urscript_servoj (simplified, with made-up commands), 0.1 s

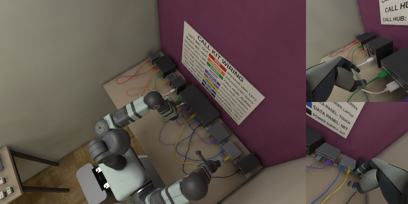R joints 147 8 1 130 6 23 18, 481 -219 209, 9 21 -97, 94 -33 1, 12, tips 12 22 104, 12 57 105, 6 37 62, -8 34 55. L joints 116 -10 14 101 52 -2 110, 527 255 115, 44 5 -90, 9 -100 -1, 14, tips 12 -21 104, 13 -58 105, 5 -37 61, -8 -34 54. Torso joints 807. Base. Camera 181 -236 1411, 16 39 -91, 83 -55 -9
right: servoj([2.5692, 0.1473, 0.0166, 2.2766, 0.1027, 0.4081, 0.3074])
right: rq_move(216)
right: set_thumb([0.012, 0.022, 0.104])
right: set_index([0.012, 0.057, 0.105])
right: set_middle([0.006, 0.037, 0.062])
right: set_ring([-0.008, 0.034, 0.055])
left: servoj([2.0296, -0.1711, 0.2435, 1.7548, 0.9068, -0.0424, 1.9119])
left: rq_move(211)
left: set_thumb([0.012, -0.021, 0.104])
left: set_index([0.013, -0.058, 0.105])
left: set_middle([0.005, -0.037, 0.061])
left: set_ring([-0.008, -0.034, 0.054])
set_torso([0.807])
set_base([0.000, 0.000, 0.0000])

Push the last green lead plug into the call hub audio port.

right: servoj([2.5677, 0.1467, 0.0171, 2.2742, 0.1032, 0.4073, 0.3081])
right: rq_move(215)
right: set_middle([0.005, 0.037, 0.061])
left: servoj([2.1894, -0.1517, 0.3131, 2.0003, 0.9379, -0.0240, 2.0036])
left: set_index([0.013, -0.059, 0.105])
left: set_middle([0.005, -0.036, 0.062])
left: set_ring([-0.008, -0.034, 0.055])
set_base([0.000, 0.000, -0.0001])
